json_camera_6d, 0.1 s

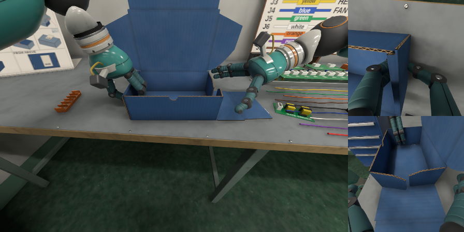R 133 -77 336, -85 39 36, 1 -66 75, 126, tips 0 -102 126, 12 101 129, -12 101 130. L -118 -47 345, 20 61 77, -98 14 15, 3, tips 0 10 142, 12 -11 145, -12 -11 144. Base. Head 0 42. Camera 1023, 0 -74 -67
{"right": {"position": [0.133, -0.077, 0.336], "rotation": [-0.532, -0.636, -0.559, 0.010, -0.664, 0.747], "gripper": 0.126, "thumb": [0.000, -0.102, 0.126], "index": [0.012, 0.101, 0.129], "middle": [-0.012, 0.101, 0.130]}, "left": {"position": [-0.118, -0.047, 0.345], "rotation": [0.014, 0.783, -0.622, -0.979, 0.137, 0.152], "gripper": 0.003, "thumb": [0.000, 0.010, 0.142], "index": [0.012, -0.011, 0.145], "middle": [-0.012, -0.011, 0.144]}, "base": [0.000, 0.000, 0.000], "head": [0.001, 0.734]}

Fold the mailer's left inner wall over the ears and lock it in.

{"right": {"position": [0.160, -0.104, 0.311], "rotation": [-0.531, -0.637, -0.559, 0.008, -0.663, 0.749], "gripper": 0.126, "thumb": [0.000, -0.102, 0.126], "index": [0.012, 0.102, 0.129], "middle": [-0.012, 0.102, 0.129]}, "left": {"position": [-0.117, -0.045, 0.346], "rotation": [0.014, 0.782, -0.623, -0.979, 0.137, 0.151], "gripper": 0.000, "thumb": [0.000, -0.009, 0.133], "index": [0.012, 0.002, 0.139], "middle": [-0.012, 0.003, 0.138]}, "base": [0.000, 0.000, 0.000], "head": [0.002, 0.734]}
